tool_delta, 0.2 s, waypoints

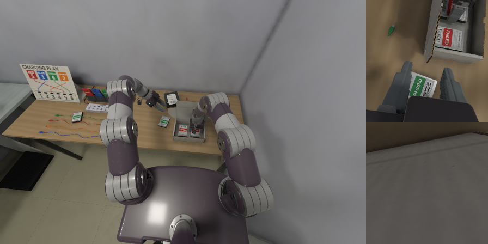R 94 832 469, 0 100 0, 100 0 -9, 69. L -136 671 560, 62 78 -7, -10 -2 -100, 40. Base. Camera 865, 0 84 55, 100 0 0

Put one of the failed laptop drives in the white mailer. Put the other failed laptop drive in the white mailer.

R502501509500500500490 L500500500 B500500500
